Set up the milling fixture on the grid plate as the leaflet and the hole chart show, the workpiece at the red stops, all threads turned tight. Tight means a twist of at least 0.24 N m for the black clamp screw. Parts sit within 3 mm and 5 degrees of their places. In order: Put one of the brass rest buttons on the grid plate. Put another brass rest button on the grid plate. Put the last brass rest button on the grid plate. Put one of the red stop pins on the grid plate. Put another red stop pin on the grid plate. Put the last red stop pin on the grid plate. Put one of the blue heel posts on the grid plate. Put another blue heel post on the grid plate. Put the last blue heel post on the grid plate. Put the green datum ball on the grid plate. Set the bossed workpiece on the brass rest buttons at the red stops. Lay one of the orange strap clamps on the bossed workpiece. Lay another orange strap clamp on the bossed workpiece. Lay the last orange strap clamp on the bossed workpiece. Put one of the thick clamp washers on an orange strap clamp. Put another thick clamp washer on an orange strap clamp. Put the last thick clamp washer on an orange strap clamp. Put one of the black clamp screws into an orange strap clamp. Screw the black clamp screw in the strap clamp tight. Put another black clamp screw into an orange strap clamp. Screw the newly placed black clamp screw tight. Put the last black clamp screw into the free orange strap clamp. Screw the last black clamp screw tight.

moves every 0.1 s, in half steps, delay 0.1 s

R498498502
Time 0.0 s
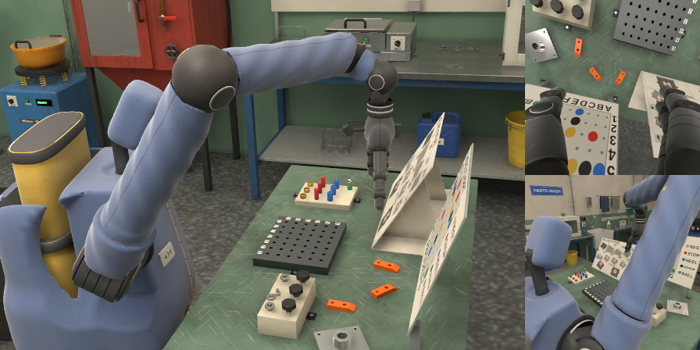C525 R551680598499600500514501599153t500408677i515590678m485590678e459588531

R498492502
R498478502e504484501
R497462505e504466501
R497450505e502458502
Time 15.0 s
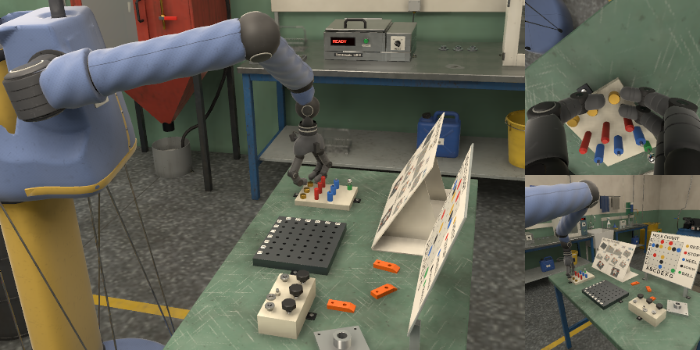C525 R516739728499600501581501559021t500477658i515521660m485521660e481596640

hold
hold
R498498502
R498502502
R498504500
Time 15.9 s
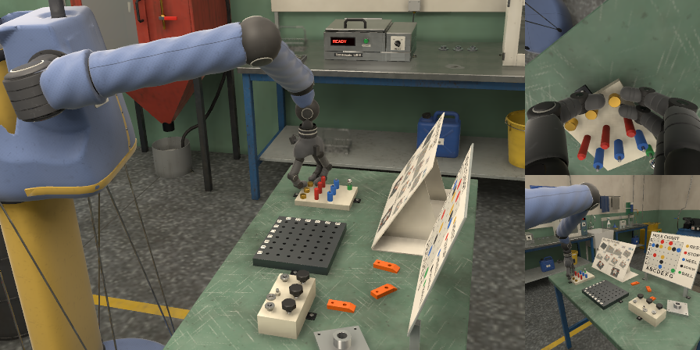C525 R516741728499600501581500559021t500477658i515521660m485521660e481597640

R498506500
R498498502t500500501
Ri500501501m500501501
hold
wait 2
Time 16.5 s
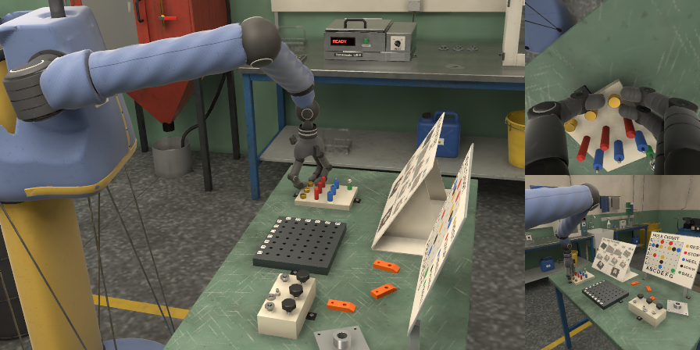C525 R516741728499600501581500559021t500478659i515521660m485521660e481598640

hold
R498500500t500501500i500499500m500499500
Rt500503499i500498499m500498499
R500500500i500497499m500497499
Rt500503499
R498498500
Ri500498500m500499500
Rt500501500m500499500
Rt500501500m500499500
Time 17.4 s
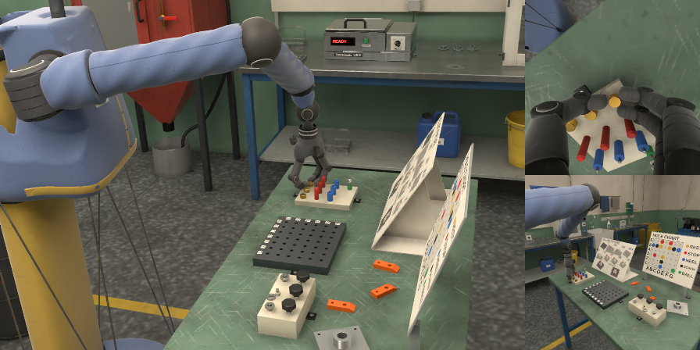C525 R516742728499600501581500559012t500482658i515517659m485517659e481598640

Rt500502500i500499500m500498500
Rt500504501i500496501m500496501
hold
Rt500499501i500501501m500501501
Rt500500499i500500499m500500499
Rt500502498i500499498m500498498
Rm500498499
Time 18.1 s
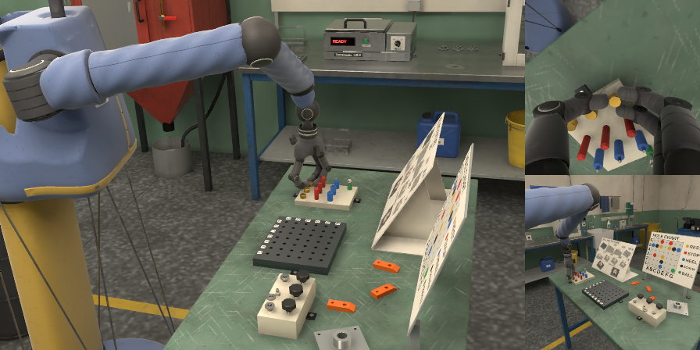C525 R516741728499600501581500559011t500483658i515516660m485516660e481598640

Rt500503499i500498499
hold
R498488502
R498476502m500498499
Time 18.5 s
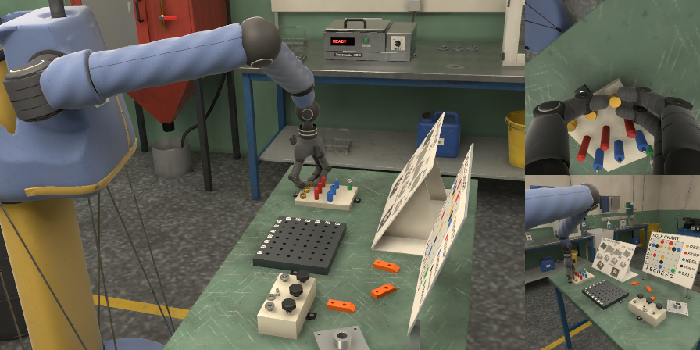C525 R516741728499600501581500559009t500484658i515515659m485516659e481598640

R498466500
R498460498
R499444482e493462481
R498436462e490450463
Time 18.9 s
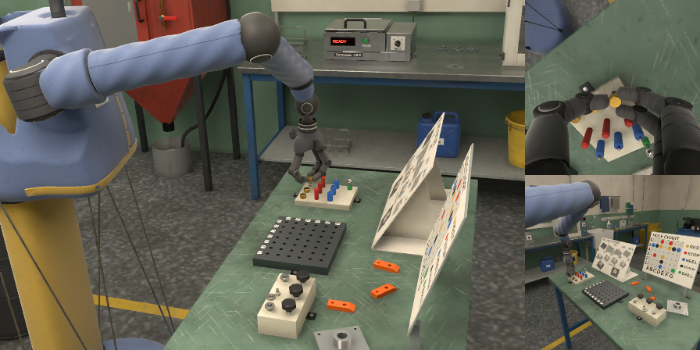C525 R516735728499600501581500559009t500484658i515515659m485516659e481594638

R499450431
R501474405
R503492392e489486409
R501498391e486486413
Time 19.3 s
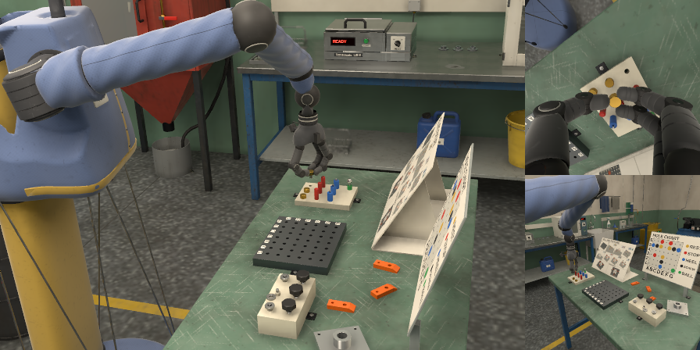C525 R516726714500600501581500559009t500484658i515515659m485516659e479585624

R499498393e484490413
R501498394e482494414
R501498392e481496418
R501498391498498500500e476494417
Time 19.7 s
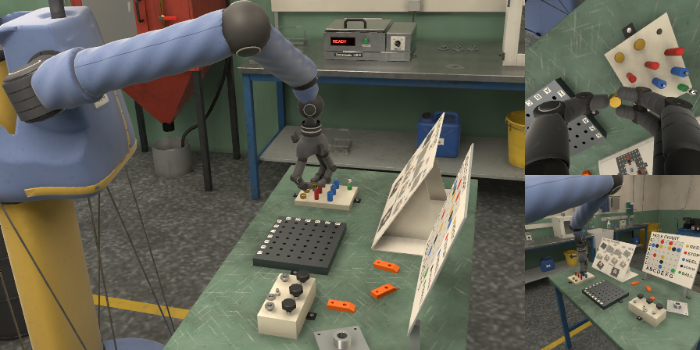C525 R517726690499600501581500559009t500484658i515515659m485516659e475582605

R501498392e472492417
R501500391e471496420
R501498394e471506420
R499500395e469528408
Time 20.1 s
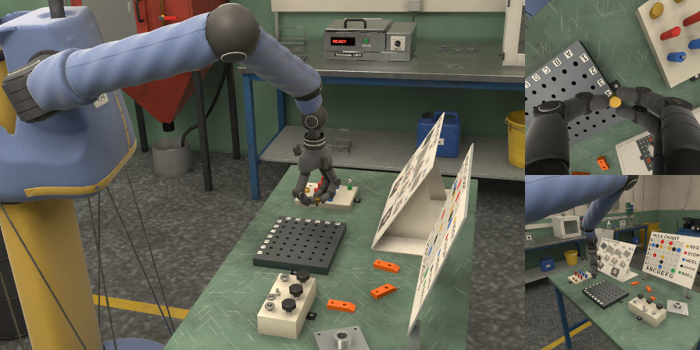C525 R517726665500600501580500560009t500484658i515515659m485516659e468580586

R500510403e470536416
R501522417e479530443
R500530451e491526469
R500530486e503524491
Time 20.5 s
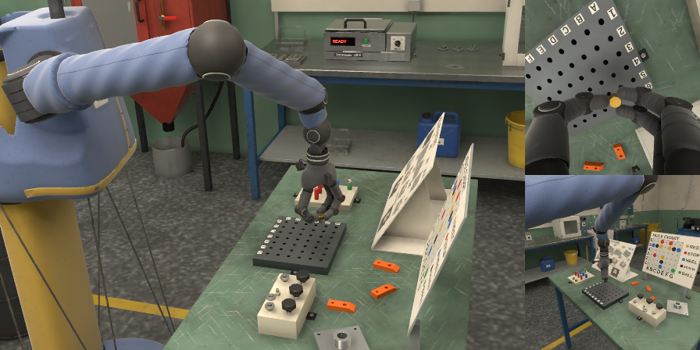C525 R518729644499600501580500560009t500484658i515515659m485516659e462585568

R498518502e507516503
hold
hold
hold
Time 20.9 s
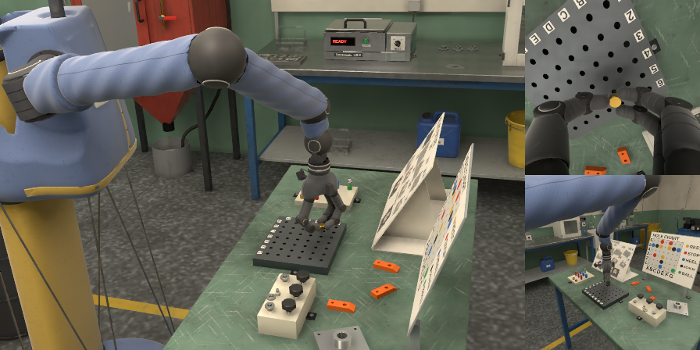C525 R518733642499600501580500560009t500484658i515515659m485516659e462588568

hold
R498498502
hold
hold
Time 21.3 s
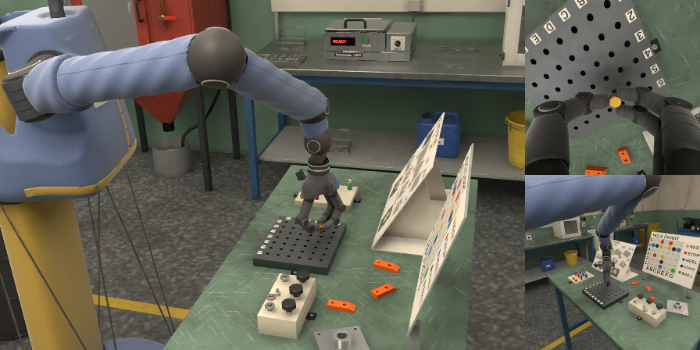C525 R518733641499600501580500560009t500484658i515515659m485516659e462588568

hold
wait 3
R498500502
R498504502
R496506503
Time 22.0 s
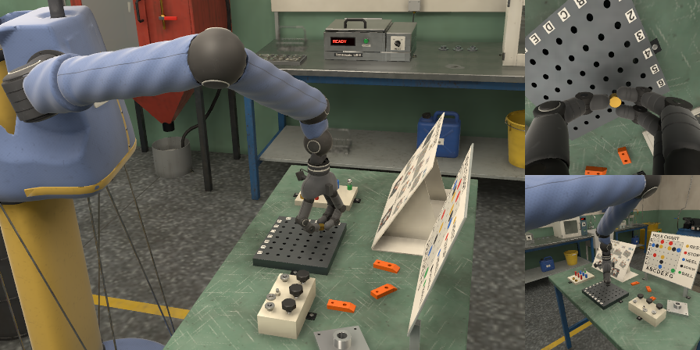C525 R518734642499600501580500560009t500484658i515515659m485516659e462588568

R497508505500500498500
R499508504
R498506502
R498506500
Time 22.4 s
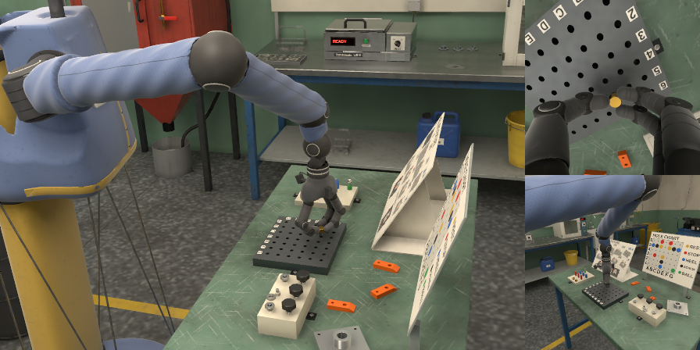C525 R518736642500600501580500560009t500484658i515515659m485516659e463590568

R498508502
R498508502498500500500
R498508502
R498508502
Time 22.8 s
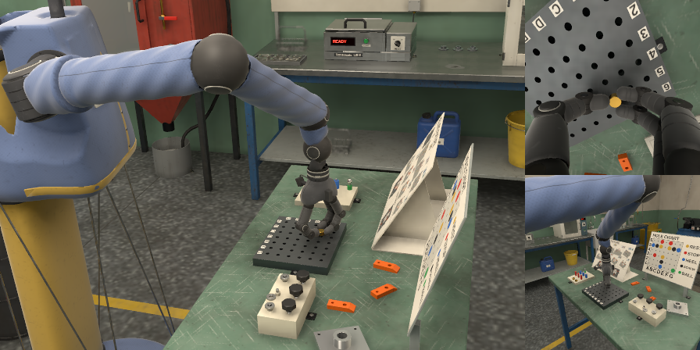C525 R517738642500600500580500560009t500484658i515515659m485516659e463591568

R498508502500500498500
R498504502
hold
hold
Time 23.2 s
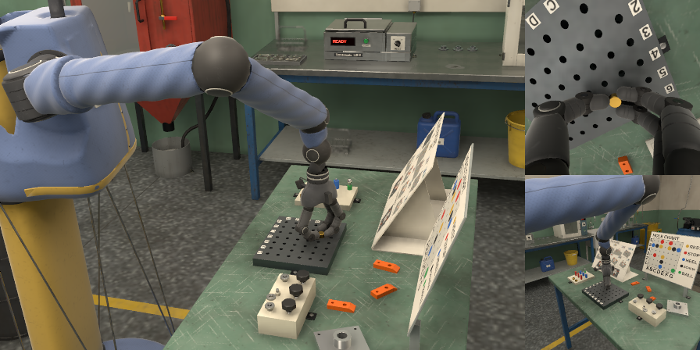C525 R518740642500600500580500560009t500484658i515515659m485516659e464592568

Rt500501500i500499500
Rt500500501i500499500m500499500
Rt500498500i500502500m500502500
Rt500497500i500503500m500503500
Ri500503500m500503500
Rt500498500
hold
Ri500501500
R498492502t500499500
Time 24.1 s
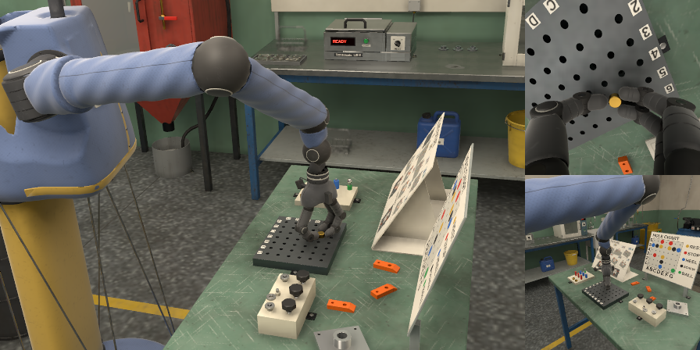C525 R518740642500600500580500560015t500481658i515518659m485519660e464592568

R498482502i500501500
R497470509500494500500t500499500e499480508
R495462519500484500500
R493464544498468500500t500497501i500502501m500502501
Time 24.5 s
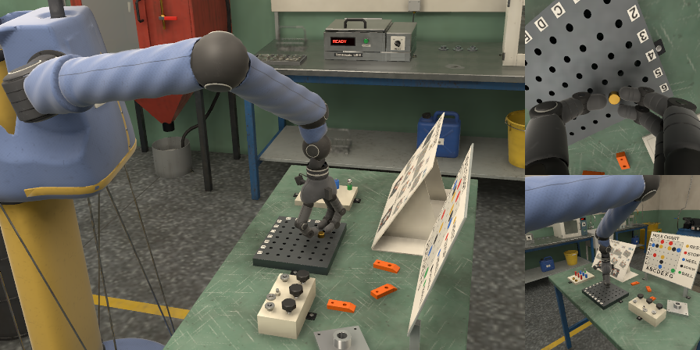C525 R517736643500600500578500562017t500480658i515519659m485519660e463590569

R491476572498452500500
R491486593500440500500e528480570
R488494599500432500500m500501500e529480580
R487496597500428500500e528484583
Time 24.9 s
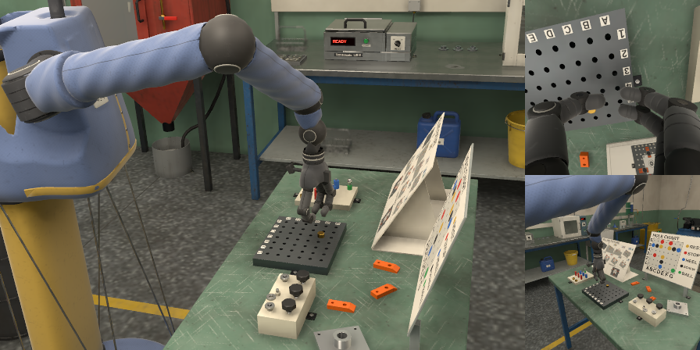C525 R516732659500600500549500587021t500478659i515521660m485521660e467584580

R487498593500428500500e526488583
R487498593500428500500e523494579
R487498595500428500500e525520565
R489498597500428500500
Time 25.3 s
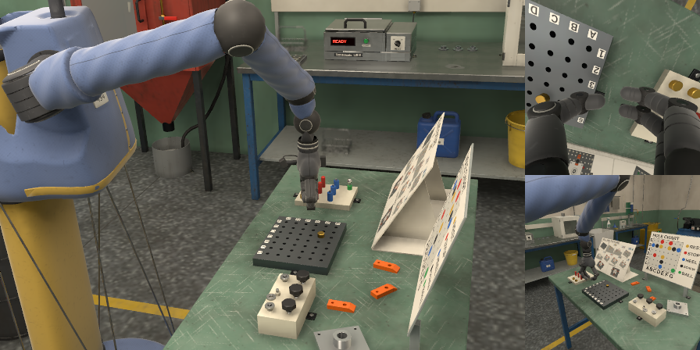C525 R513732679500600500496500600021t500477659i515521660m485521660e472580598

R488498599500428500500
R487502597500434500500
R488508589500444500500e511502583
R490518566502460500500e509508567
